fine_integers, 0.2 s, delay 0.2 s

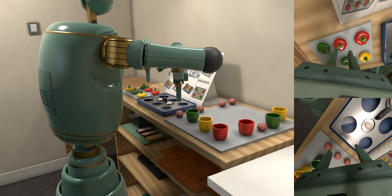R 427 -151 893, 0 0 -100, 63 77 0, 72. L 560 293 890, -1 0 -100, -62 -78 0, 31. Base. Camera -380 -1092 1244, 53 80 -27, 82 -57 -6
42668,-15070,89256,-10585,-29575,-77,7194,56001,29313,88952,-29637,10355,141,3101,0,0,0

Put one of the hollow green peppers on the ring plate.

40296,-24458,89398,-17731,-25920,22,7353,56000,29299,88961,-29629,10352,143,3102,0,9,-1
